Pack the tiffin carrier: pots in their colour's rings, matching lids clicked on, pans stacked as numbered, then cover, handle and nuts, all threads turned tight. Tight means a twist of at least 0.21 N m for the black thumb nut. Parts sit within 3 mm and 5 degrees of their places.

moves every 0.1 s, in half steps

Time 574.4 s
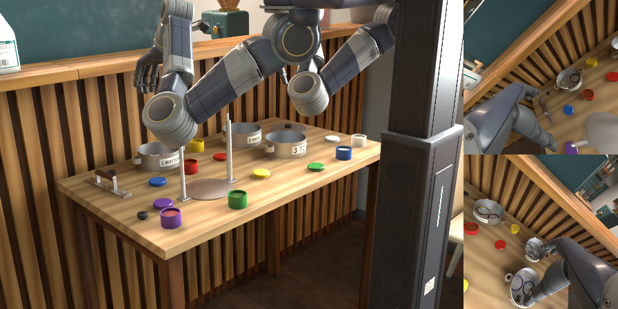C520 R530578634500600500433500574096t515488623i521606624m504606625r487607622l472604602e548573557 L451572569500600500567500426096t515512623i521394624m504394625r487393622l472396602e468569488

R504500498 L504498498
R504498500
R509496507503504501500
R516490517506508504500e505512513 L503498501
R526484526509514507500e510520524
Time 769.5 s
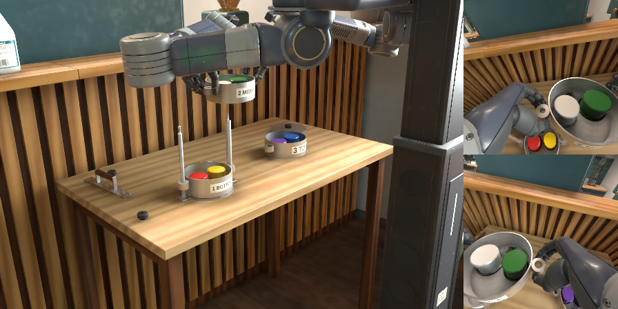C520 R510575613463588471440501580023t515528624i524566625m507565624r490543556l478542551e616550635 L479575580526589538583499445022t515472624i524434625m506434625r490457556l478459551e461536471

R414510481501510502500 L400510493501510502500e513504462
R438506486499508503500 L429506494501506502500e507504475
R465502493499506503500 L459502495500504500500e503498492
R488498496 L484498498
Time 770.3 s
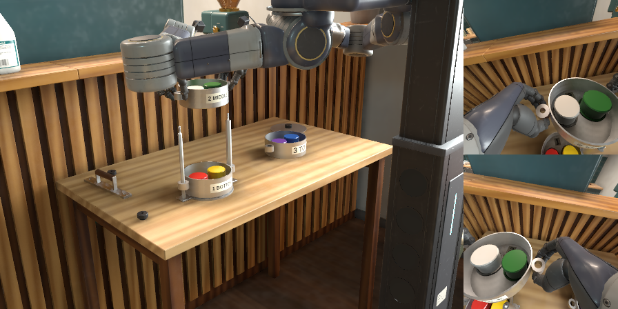C520 R495577610460588474446501584023t515528624i524566625m507565624r490543556l478542551e599550634 L462577579528589537580500440022t515472624i524434625m506434625r490457556l478459551e463536464

hold
R504498500 L504498498
L506498498
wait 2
Rt501523492m499491497
L502496499
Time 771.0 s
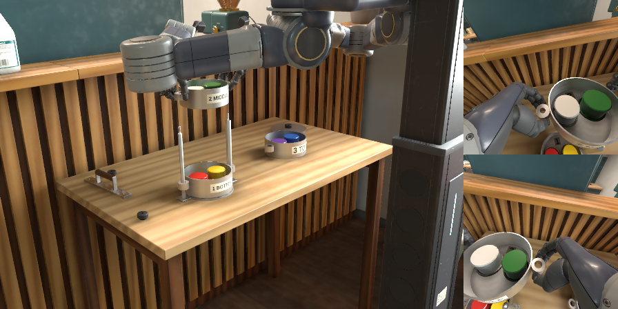C520 R495577610460588474445501584023t515528624i524566625m506565624r490543556l478542551e599550634 L462577579528589537580500440022t515472624i524434625m506434625r490457556l478459551e463536464

R505496491 L503496490
R505496476 L503496475500502500500
R507498454500502500500e477496496 L503496454
R508500430e463496494 L504498431
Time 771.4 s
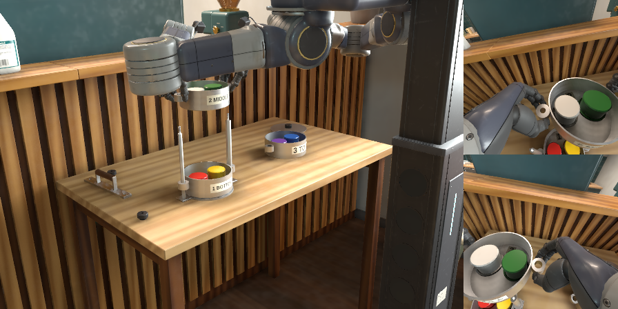C520 R495577603460588474446501584023t515529624i524566625m506565624r490543556l478542551e597550634 L462577572529589537579500439022t515472624i524434625m506434625r490457556l478459551e465536459

R507504422e457502489 L505504422500502500500
R507510428e461508488 L503508428
R506520446497502499500e469512489 L503518445498502501500
R505534465e480516489 L505534464
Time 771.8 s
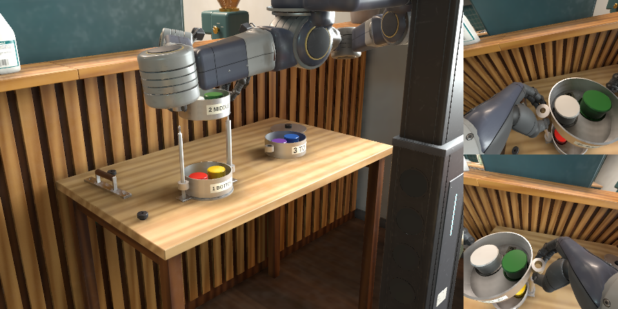C520 R496580589460588474447501585023t515529624i524566625m506565624r490543556l478542551e588551631 L463580559529589536579499438022t515472624i524434625m506434625r490457556l478459551e474538445

R506542483 L503544481
R504548494 L501548493
R504546500 L502544499t503479493m500509496
R504538500 L504538498e502520506
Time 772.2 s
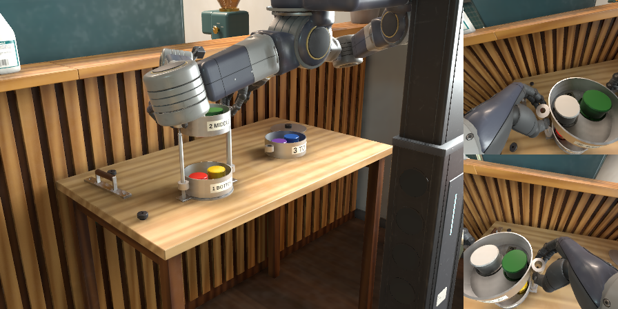C520 R496592587461588474447502585023t514529624i524566625m506565624r490543556l478542551e588557630 L463591557529589536579499438022t516472624i524434625m506434625r490457556l478459551e477545443

R504530500 L504528498e501512502
R504522500 L504520498t503478493i498513496
R504516500e506504500 L502516499t502477492m499509496
R504514500e504500500 L502514499
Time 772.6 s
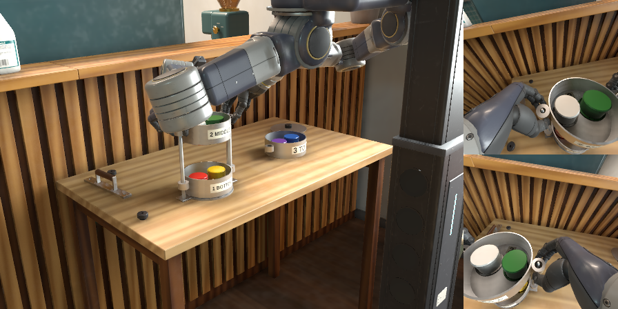C520 R496596587461588474447502585022t514529624i524566625m506565624r490543556l478542551e590560629 L463596556529589536579499438022t516472624i524434625m506435624r490457556l478459551e478547443

R504510500 L502510499
hold
hold
hold
R504512500 L504512498
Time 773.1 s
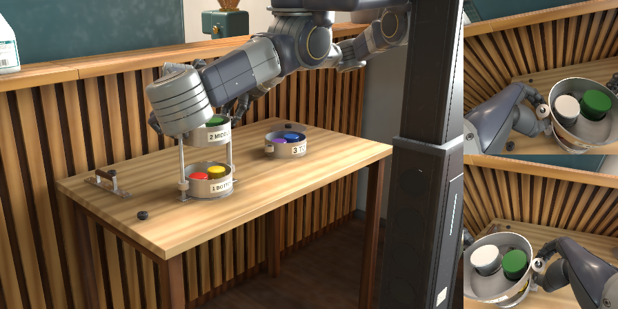C520 R496598587460588474447502585022t514529624i524566625m506565624r490543556l478542551e590560629 L463598557529589536579499438022t516472624i524434625m506435624r490457556l478459551e478548443

R504532500 L504532498
R504550500 L502550499
R504562500e513526490 L502562499
R504566500e511524489 L504566498
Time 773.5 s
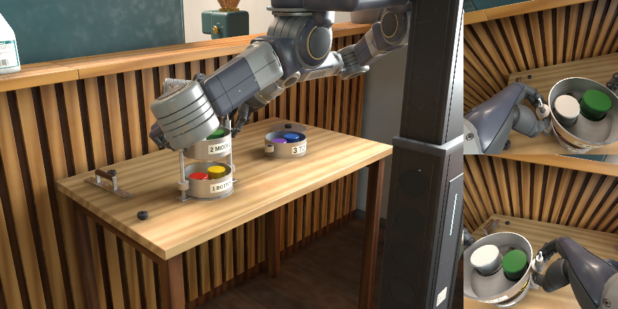C520 R496607587461588474447502585022t514529624i524566625m506565624r490543556l478542551e592565627 L463607556529589536579499438022t516472624i524434625m506435624r490457556l478459551e480555444

R504562500e511526489 L504562498
R504546500e509520490 L502544499
R504530500i497486495e506512493 L502528499
R504518500e503508497 L504518498
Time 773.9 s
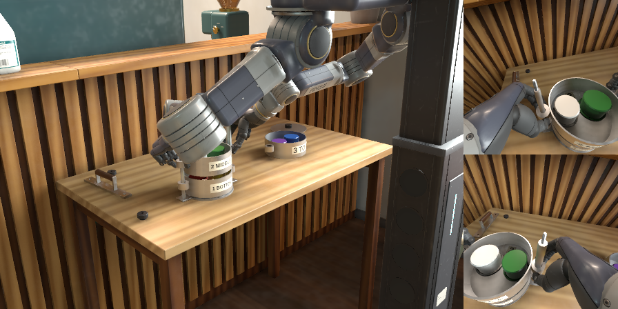C520 R496619587461588474447502585022t514529624i524566625m506565624r490543556l478542551e594570625 L463619556529589536579499438022t516472624i524434625m506435624r490457556l478459551e483561445

R504514500e503506497 L504512498
R504508500t502524492i498486496m500490496e502502499 L502504499
Lt502476492i497514496m500509497
Rt502525491i498485495
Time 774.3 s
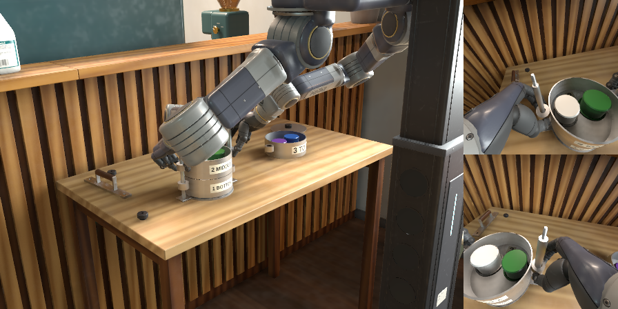C520 R496621587460588474447501585022t515529624i523567625m506565624r490543556l478542551e594571624 L463621556529589536579499438022t516472624i524434625m506435624r490457556l478459551e483562445

hold
R503498501500500500500 L502498499500500500500
hold
hold
hold
L502498499
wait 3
Rt501524492i498486496 Lt501477492
Rt500512497i499493498m500495498 Lt500489497i499507498m500504498
Rt500499500i500501500m500500501 Lt500501500i500499500m500499500
Rt500499500i500502500m500502500 Lt500502500i500498500m500498500
Rt500498500i500503500m500503500 Lt500502500i500497500m500497500
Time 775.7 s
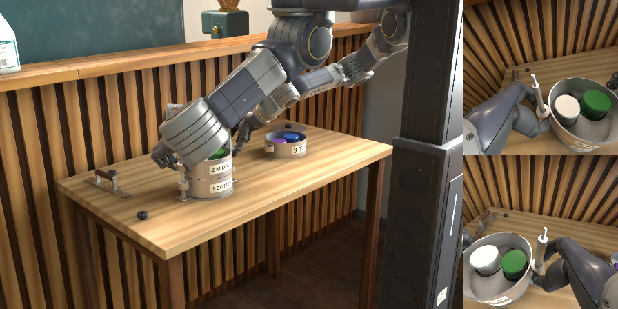C520 R496621587460588474447501585026t514526624i524568625m506566625r490543556l478542551e594571624 L463621556529589536579499438026t515474624i523432626m506433624r490457556l478459551e483562445

Rt500497500i500504500m500504500 Lt500503500i500497500m500496500
Rt500490500i500508500m500509500r500498502l500499502 Lt500509500i500492500m500491501r500502502l500501502
Rt500492500i500506500m500507501r500499504l500499503 Lt500508500m500493501r500501504l500501503
Rr500498507l501498506 Lr500503504l501502506
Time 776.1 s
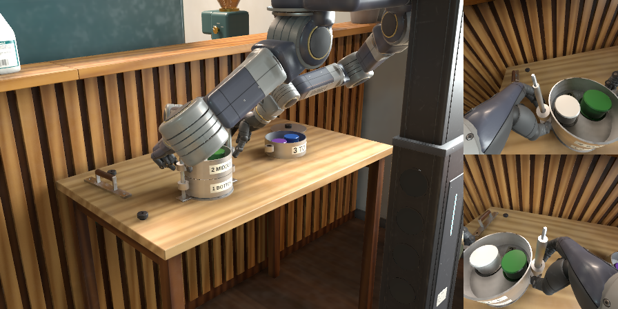C520 R496621587460588474447502585041t514519624i524575625m506574625r490542558l478541553e594571624 L463621556529589536579499438041t515481624i523425626m506425625r490458558l478459552e483562445

Ri500501500m500502501 Lr500501506l500500504
Rr500500504l500500503 Lr500500504l500500502
R508492503t501500500r500500502l500500502 L498494494r500500504l500500502
R519484514r500500502l500500502 L488486487
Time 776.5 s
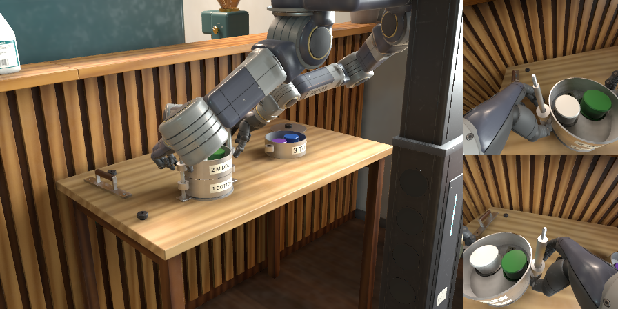C520 R497621587460588474447502585044t514517624i524576625m506576626r490541564l478540558e595570625 L462621556529589536579499438044t515483624i523423626m506424625r490459564l478460557e483562445

R529474525 L478474479r500500502
R539464532r500499501e541474522 L473462470l501500501
R544470549502504495500r500499501e545466525 L479448463495502504500r500500501l501500501
R548486569504510490500e543466521 L490436461487506512500
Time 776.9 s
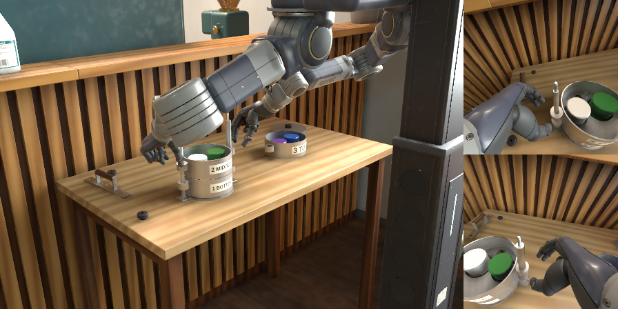C520 R504615595461589475448502586044t515517624i524576625m506576626r490540565l478540559e603565629 L457613550528590535578499438044t515483624i523423626m506424625r490459566l479460558e481550440

R552500585505516485500e544468517 L501422454478510520500l500501501
R558508600505522481500e543468515 L509408447472512527500
R559512608506524478500e540468514 L513402443471512529500l500500501
R559512608507522480500e534470510 L516404444470514527500
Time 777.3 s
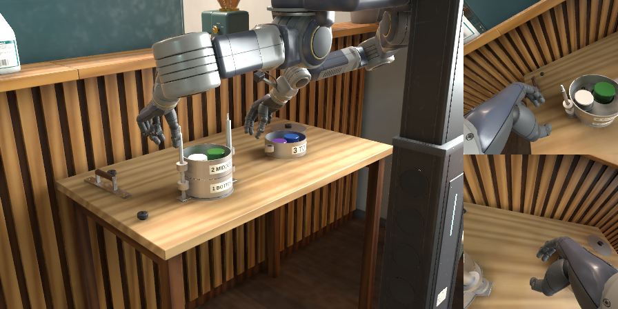C520 R516616617470594484462504592044t515517624i524576625m506576626r490540566l478540559e613558632 L457594538513598515573501432044t515483624i523423626m506424625r490460566l478461559e483529435

R559512608507522480500e532470509 L515424453475512523500
R559512608506524478500e525474507 L511450469483508516500
R556512607508524477500e516476507 L504472483490504508500
R556512607509522479500e510480504
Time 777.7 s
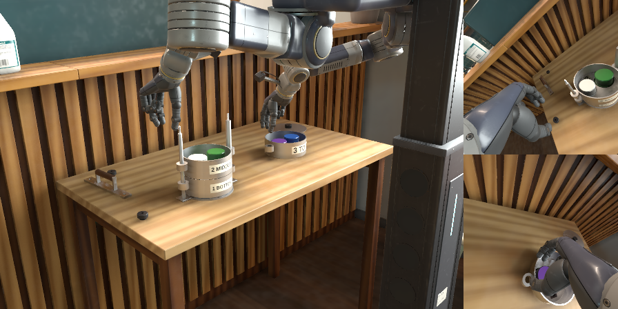C520 R529619641484598493479504598044t515517624i524576625m506576626r490540566l478540559e619553634 L459582530500600500568500427044t515483624i523423626m506424625r490460566l479461560e488515433

R556514605507522480500e504480505 L501498497
R555512603507522480500e498482505
R547510583507518484500e497488503
R533506556504512490500
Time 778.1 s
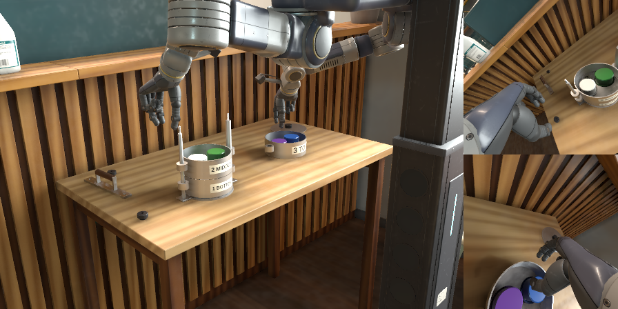C520 R541622663497600499495501600044t515517624i524576625m506576626r490540566l478540559e620549635 L459582530500600500568500427044t515483624i523423626m506424625r490460566l479461560e488515433

R517502530504506494500 L502500499
R506500510501502497500
hold
hold
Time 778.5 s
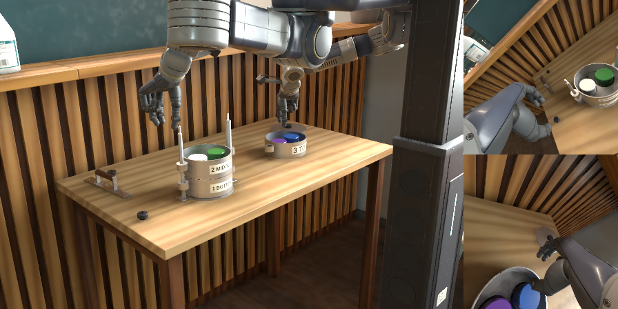C520 R543623667500600499498501600044t515517624i524576625m506576626r490540566l478540559e620549635 L459582530500600500568500427044t515483624i523423626m506424625r490460566l479461560e488515433

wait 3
R499500498
hold
hold
R502498499t500501500m500499500
Rt500509500i500491500m500490500
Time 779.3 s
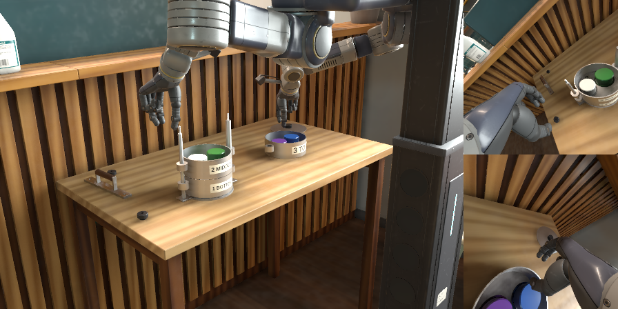C520 R543623667500600500498500600044t515517624i524576625m506576626r490540566l478540559e619549635 L459582530500600500568500427044t515483624i523423626m506424625r490460566l479461560e488515433

Rt500512500i500488500m500488500
Rt500508500i500492500m500495500
Rt501511498i499495499m500495498r500500499
Rt500501500i500498500m500497500r500500501
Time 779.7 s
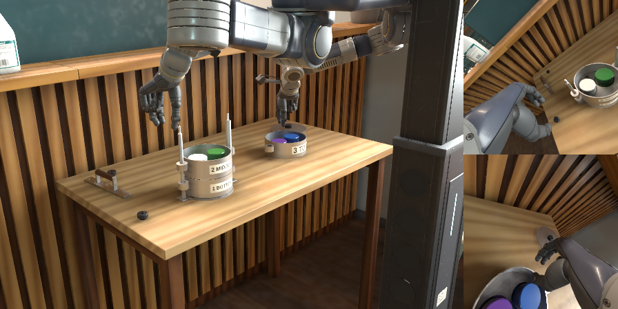C520 R543623667500600500498500600024t515528624i524566625m506567626r490540566l478540559e619549635 L459582530500600500568500427044t515483624i523423626m506424625r490460566l479461560e488515433

Rt500507498i500495499m500495498r500501500
Rt501519493i499489497m500489496r500501498l501500498
Rt500503500i500499500m500498500r500500499l501500500
R502508499t501508498i499496499m500496499r500500498l500500499
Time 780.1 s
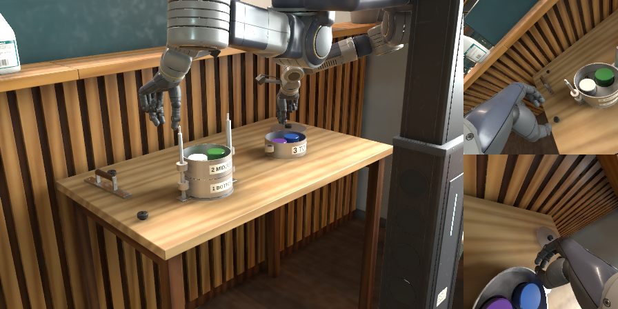C520 R543623667500600500498500600000t516543620i523557623m506557623r490541564l479540558e619549635 L459582530500600500568500427044t515483624i523423626m506424625r490460566l479461560e488515433

R503522497t499488504i501506502m500506503r500500502l500500501
R503530497502500499500t499490503
R501532497
R502530499
